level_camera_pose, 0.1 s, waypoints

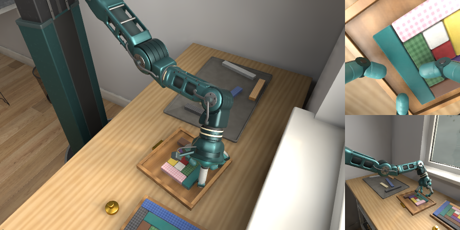R 91 682 446, -4 100 4, 20 -3 98, 49, tips 0 -32 136, 29 17 137, -28 16 137. Base. Camera 1473, 0 70 71, 100 0 0
R523671362496600504520497598049t500500500i500500500m500500500 B500500500

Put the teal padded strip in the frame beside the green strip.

R523667364496600504520497598049i499500500
